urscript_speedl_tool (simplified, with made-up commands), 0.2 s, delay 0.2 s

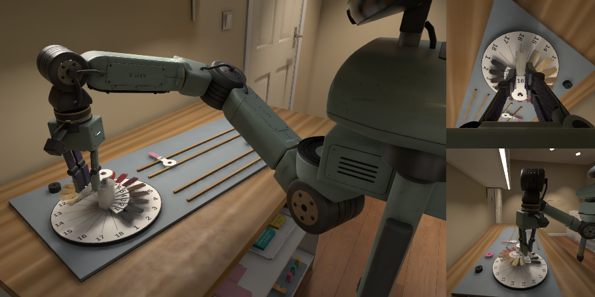R -272 390 597, 1 100 7, -98 0 19, 17. Base. Camera 518, 1 45 89, 100 -3 0

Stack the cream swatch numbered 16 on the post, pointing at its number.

speedl(in_tool([0.003, 0.000, 0.041, 0.00, 0.00, 0.00]), a=5)
rq_move(230)
set_base([0.000, 0.000, 0.00])
